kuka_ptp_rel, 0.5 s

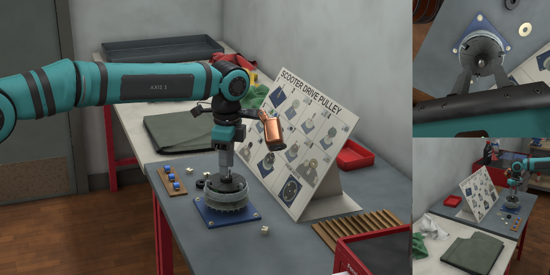R joints 6 9 90 0 81 48, 750 -68 130, 0 0 -100, 80 60 0, 41. Base. Camera -27 -1053 786, 53 74 -42, 81 -59 -1

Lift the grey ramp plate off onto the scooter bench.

PTP_REL {A1 -0.03, A2 0.21, A3 2.14, A4 0.00, A5 -2.36, A6 0.03}
